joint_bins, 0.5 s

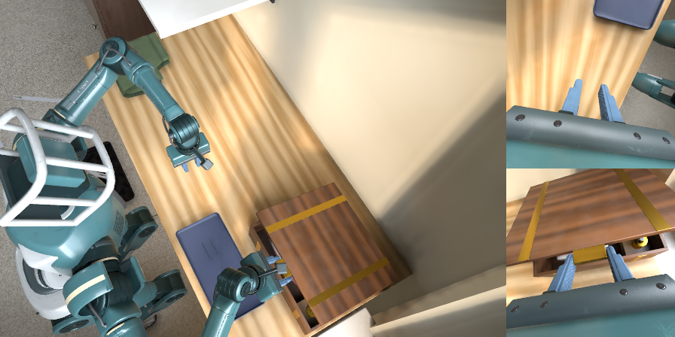R joints 130 88 -112 127 -105 71 42, 453 -368 183, 68 -1 -74, -1 -100 0, 50. L joints 114 21 -93 105 -68 89 -8, 381 27 163, 1 0 -100, -100 1 -1, 28. Torso joints 251. Base. Camera 221 -516 1284, 25 36 -90, 87 -48 5

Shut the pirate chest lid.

110 134 120 134 118 121 132 109 128 128 128 128 128 128 128 64 128 128 128 128
